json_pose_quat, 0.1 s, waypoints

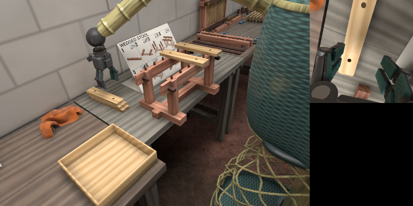R 835 186 926, -2 -1 -100, -1 -100 1, 76. Base. Camera 37 747 1438, 54 -61 -59, -79 -60 -10
{"arm": {"position": [0.835, 0.186, 0.926], "rotation": [0.003, 1.000, -0.003, -0.008], "gripper": 0.076}, "base": [0.000, 0.000, 0.000]}

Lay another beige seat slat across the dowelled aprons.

{"arm": {"position": [0.868, 0.211, 0.886], "rotation": [0.002, 1.000, 0.000, -0.001], "gripper": 0.075}}
